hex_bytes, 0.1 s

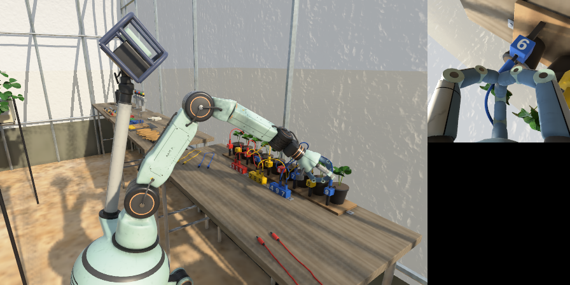R 454 430 909, 79 59 -17, -1 29 96, 0, tips 0 -7 134, 5 4 131, -7 7 134. Base. Camera 561, 0 30 96, 100 1 0

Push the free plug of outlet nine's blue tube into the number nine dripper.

8117FF809800800800F55800800800800800800800800800800800800
